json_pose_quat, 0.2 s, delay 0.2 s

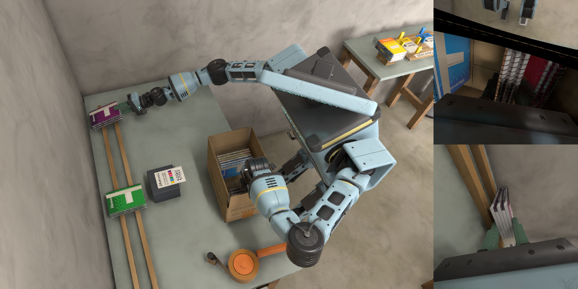R 782 -513 59, 96 -11 -27, 27 -1 96, 28. L 358 95 81, 1 -14 -99, 2 99 -14, 31. Base. Camera 708 652 1211, -22 -57 -79, -95 32 3
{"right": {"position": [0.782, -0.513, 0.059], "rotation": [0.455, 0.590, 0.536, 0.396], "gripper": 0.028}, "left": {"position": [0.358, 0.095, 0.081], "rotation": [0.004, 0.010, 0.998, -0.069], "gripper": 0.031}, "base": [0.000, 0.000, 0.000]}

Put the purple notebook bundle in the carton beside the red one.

{"right": {"position": [0.782, -0.513, 0.056], "rotation": [0.450, 0.595, 0.536, 0.395], "gripper": 0.000}, "left": {"position": [0.357, 0.095, 0.075], "rotation": [0.000, 0.010, 0.998, -0.068], "gripper": 0.046}}
